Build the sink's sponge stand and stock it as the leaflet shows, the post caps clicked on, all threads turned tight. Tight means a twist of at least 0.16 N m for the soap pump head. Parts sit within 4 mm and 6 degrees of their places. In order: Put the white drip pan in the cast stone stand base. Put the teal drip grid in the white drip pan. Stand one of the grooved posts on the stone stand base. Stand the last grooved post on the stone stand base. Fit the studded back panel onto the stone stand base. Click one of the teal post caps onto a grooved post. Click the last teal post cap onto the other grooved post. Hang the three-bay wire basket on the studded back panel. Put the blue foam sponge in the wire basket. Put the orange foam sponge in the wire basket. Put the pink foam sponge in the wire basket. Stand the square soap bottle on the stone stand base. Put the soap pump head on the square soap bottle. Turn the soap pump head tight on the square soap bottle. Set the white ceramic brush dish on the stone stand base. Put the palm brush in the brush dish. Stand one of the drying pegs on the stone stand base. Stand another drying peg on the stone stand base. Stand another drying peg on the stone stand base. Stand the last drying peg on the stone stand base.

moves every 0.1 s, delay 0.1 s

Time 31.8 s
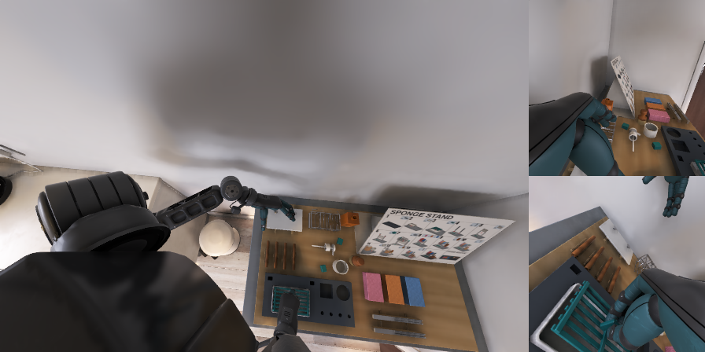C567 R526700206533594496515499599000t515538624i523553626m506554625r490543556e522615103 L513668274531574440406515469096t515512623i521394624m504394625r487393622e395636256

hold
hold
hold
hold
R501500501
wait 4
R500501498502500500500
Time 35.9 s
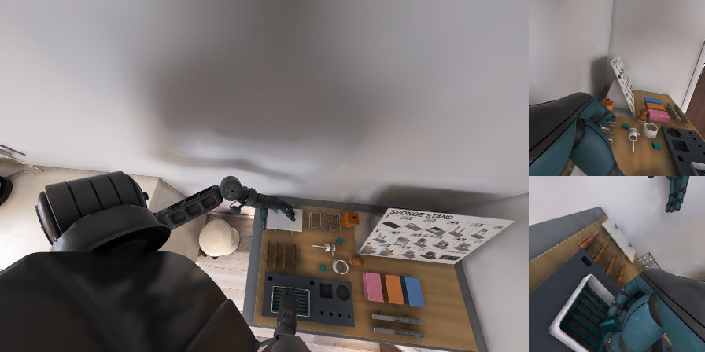C567 R527709205532595503515492598021t515529624i524565625m506564625r490540564e518615103 L513669274531574440406515469096t515512623i521394624m504394625r487393622e395636256

Rr500500501
hold
R498494500
R493482501
R495475501502499499500
R503477502504497498500
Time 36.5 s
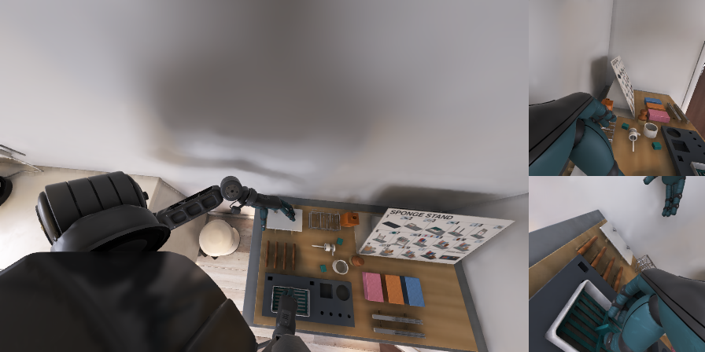C567 R525704205532595503515492598020t515529624i524564625m506564625r490540566e518614102 L513669274531574440406515469096t515512623i521394624m504394625r487393622e395636256

R520485503508495497500t500497500i500503500m500503500e519488493
R540494503512491497500e525488494
R553500501512489500500e528487495
R557502497509488504500e526488497
R557503494506488508500e524491500
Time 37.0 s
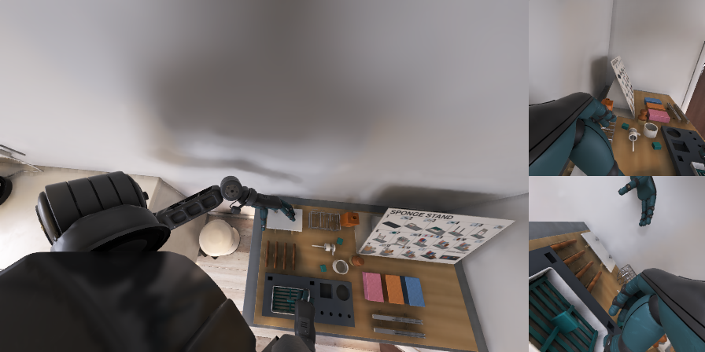C567 R539699207534592521503477597026t515526624i524567625m506567625r490540566e528607099 L513669274531574440406515469096t515512623i521394624m504394625r487393622e395636256

R555505491502488512500e525495503
R555505489499488514500e534496507
R558502487497489515500
R561499486495490515500
R561498485492492515500
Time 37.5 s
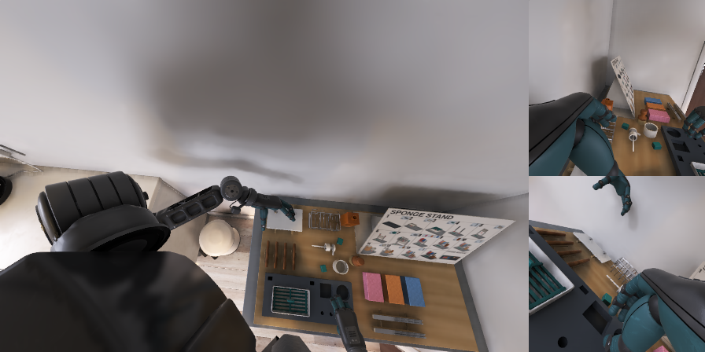C567 R571700201505596528487473595026t515526624i524567625m506567625r490540566e545604101 L513668274531574440406515469096t515512623i521394624m504394625r487393622e395636256

R561497485491495513500
R560497485490499511500
R559498487489502509500
R560498490489505508500
R561498492490509507500
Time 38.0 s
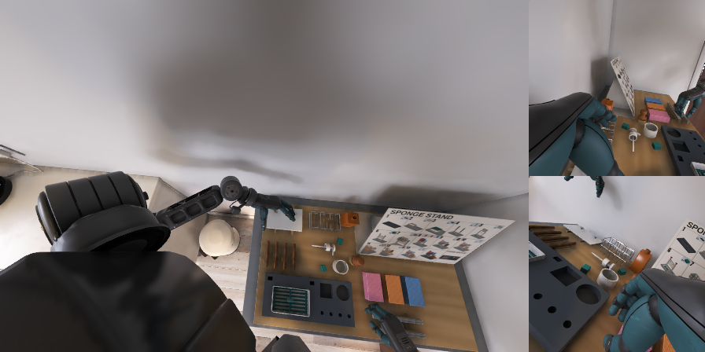C567 R602699194483598512488486598026t515526624i524567625m506567625r490540566e563604112 L513668274531574440406515469096t515512623i521394624m504394625r487393622e395636256

R561499493491512506500
R554500493492513505500
R543500495494512503500
R528500497497508502500
R512501499499504501500
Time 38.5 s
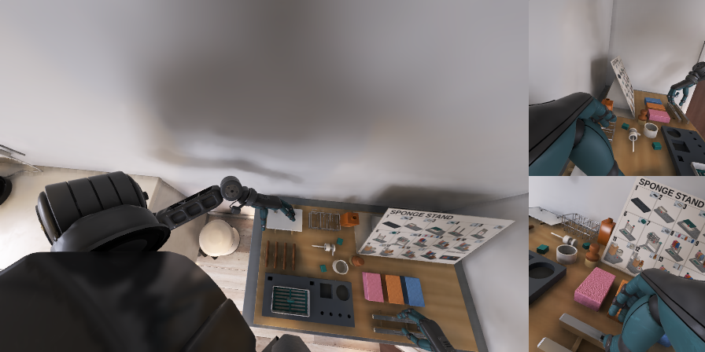C567 R629699190475597503508499600026t515526624i524567625m506567625r490540566e573610127 L513668274531574440406515469096t515512623i521394624m504394625r487393622e395636255

hold
R500500500499500499500
hold
hold
hold
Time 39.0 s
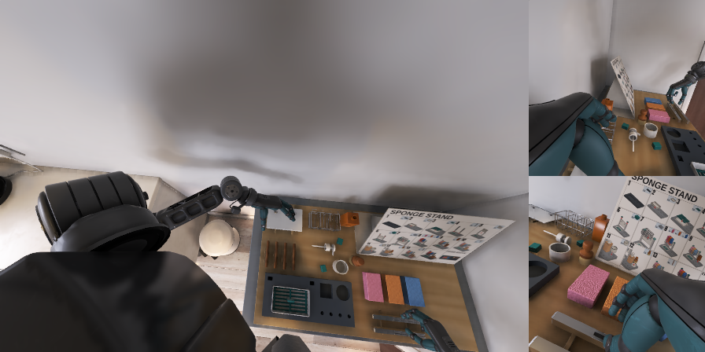C567 R631699190474597502510500599026t515526624i524567625m506567625r490540566e574610129 L513668274531574440406515469096t515512623i521394624m504394625r487393622e395636256

R497515499501500500500
R494528499501500501500
R491532500
R494525501
R496515500
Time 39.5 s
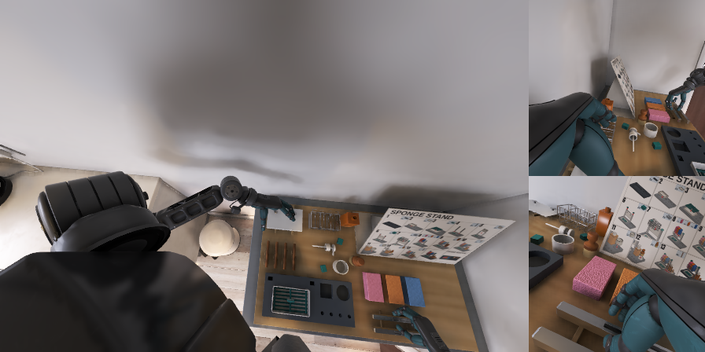C567 R629708190473596503510499599026t515526624i524567625m506567625r490540566e573615134 L513668274531574440406515469096t515512623i521394624m504394625r487393622e395636256

R498506500500499500500
hold
Rt500503500i500496500m500496500
hold
Rt500503500i500496500m500496500
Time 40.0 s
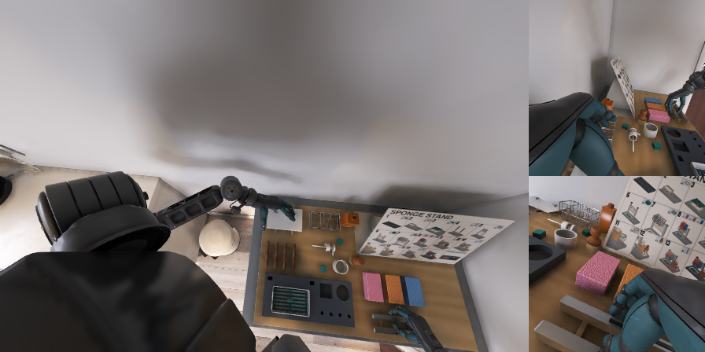C567 R627712190473596503509499600022t515528624i524565625m506565625r490540566e573617136 L513668274531574440406515469096t515512623i521394624m504394625r487393622e395636256

Rt500503500i500496500m500496500
Ri500496500m501496500
Rt500503500i500496500m501496500
Ri500496500m500495500
Rt500503500i500495500m500495500
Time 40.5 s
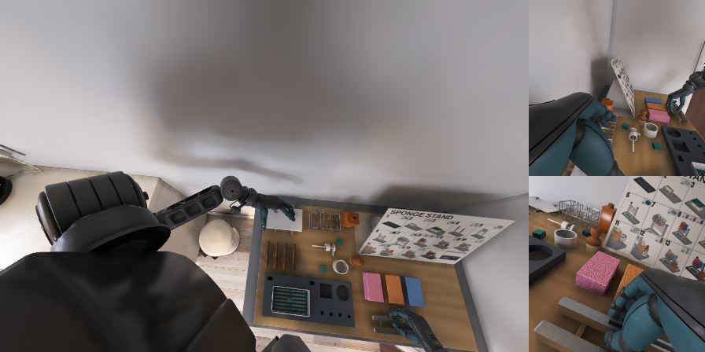C567 R628712190473596503509499600013t515532624i524559625m507559625r490540566e573617136 L513668274531574440406515469096t515512623i521394624m504394625r487393622e395636256

Rt499500500i499500500m500499500
R500500500t500506499i499499499m500499499r500500499
Rt501512496i499497498m499497497r500500497
Rt502514496i499494498m499494497
Rt501512496r500500497
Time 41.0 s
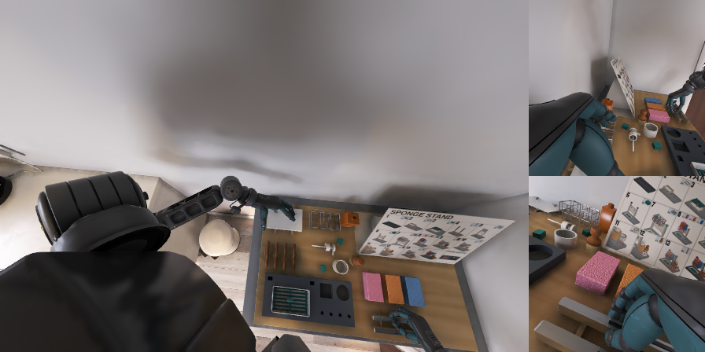C567 R628712190473596503509499600010t515533624i524558625m506558625r490540565e573617136 L513668274531574440406515469096t515512623i521394624m504394625r487393622e395636256

Ri499493498m500493498r500500497
Rt501512496m500493497r500500497
Rr500500497
hold
R500497500r500501497
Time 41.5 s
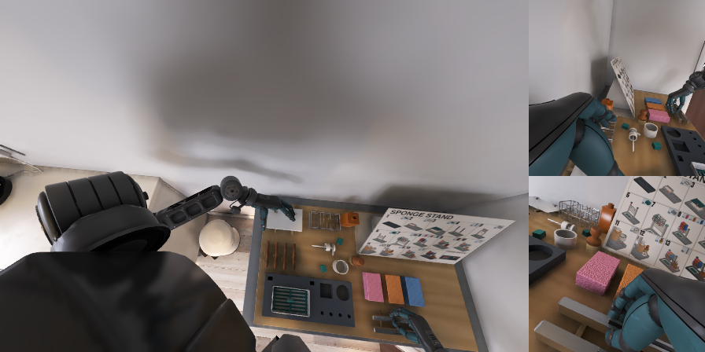C567 R628712190473596503509499600009t515533624i524557625m507557625r490540559e573617136 L513668274531574440406515469096t515512623i521394624m504394625r487393622e395636256

R500486501
R499475502500501499500
R492472507502501495500r500501499e491484469
R482475514505501491500
R471481521507501487500
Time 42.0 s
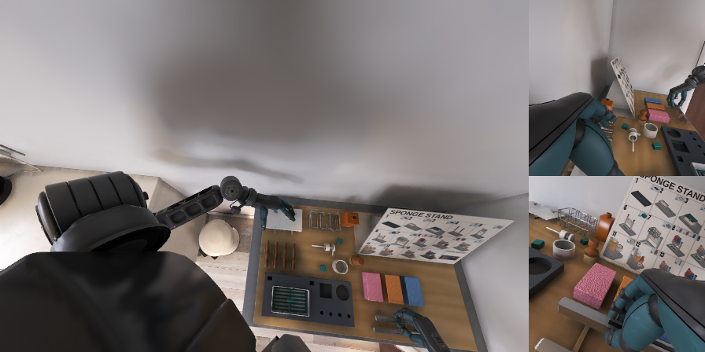C567 R625702192478597505510497599009t515533624i524557625m507557625r490542557e571612128 L513669274531573440406515469096t515512623i521394624m504394625r487393622e395636256

R466485525509501485500r500501499
R461487527510501483500
R459487527510501481500
R456487525510501478500
R453488523510501475500
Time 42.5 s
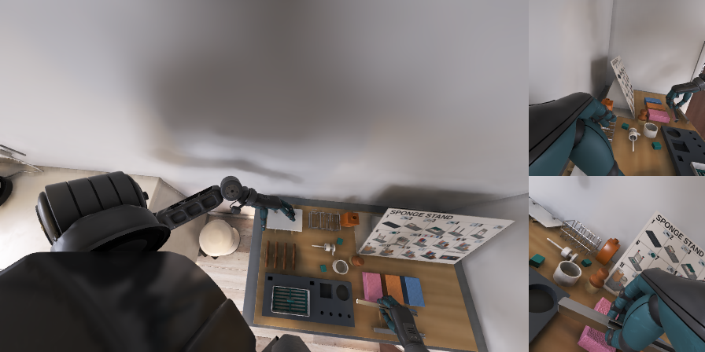C567 R608695205509597521509479597009t515533624i524557625m507557625r490543556e563603112 L513669274531573440406515469096t515512623i521394624m504394625r487393622e395636256

R447488521510502472500
R444487519509504469500e464514487
R443488516506505467500
R444489513502506466500
R447491511497507467500
